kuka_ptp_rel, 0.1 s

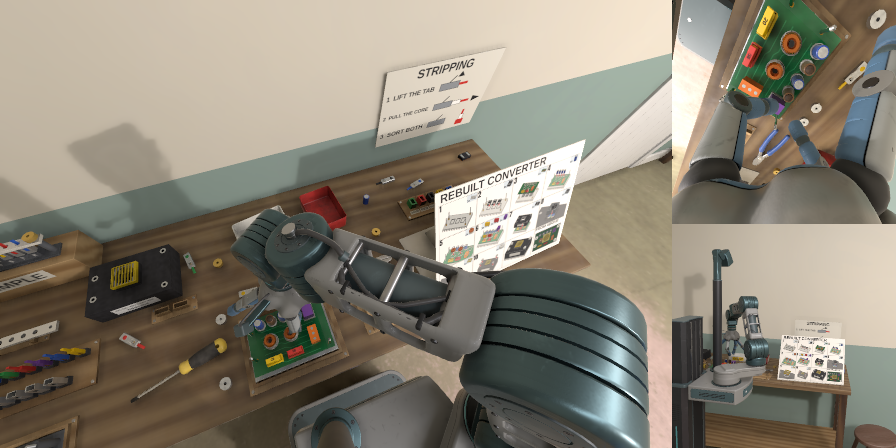R joints -38 -92 20 96 0 64 50, -62 408 128, 0 0 -100, 18 98 0, 27, tips 0 -23 157, 124 0 138, 0 23 158, -124 0 138. Torso joints 578. Base. Head 70 58. Camera -37 228 696, 18 50 -85, 94 -34 0

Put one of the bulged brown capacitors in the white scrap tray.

PTP_REL {A1 -0.32, A2 -0.04, A3 0.26, A4 -0.14, A5 -0.02, A6 -0.14, A7 0.38}
GRIP(27.2)
